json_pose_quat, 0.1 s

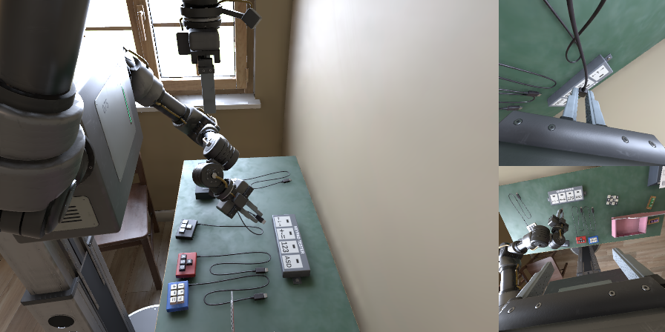R 315 -31 1373, 0 0 -100, 0 -100 0, 110. L 435 80 917, 66 -15 -74, 68 52 51, 15. Camera 305 -590 1597, 13 80 -58, 99 -16 0
{"right": {"position": [0.315, -0.031, 1.373], "rotation": [0.000, -1.000, 0.001, 0.000], "gripper": 0.110}, "left": {"position": [0.435, 0.080, 0.917], "rotation": [0.345, 0.476, 0.801, 0.113], "gripper": 0.015}}

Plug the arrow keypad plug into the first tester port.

{"right": {"position": [0.316, -0.032, 1.372]}, "left": {"position": [0.464, 0.091, 0.926], "rotation": [0.308, 0.665, 0.643, 0.221], "gripper": 0.000}}
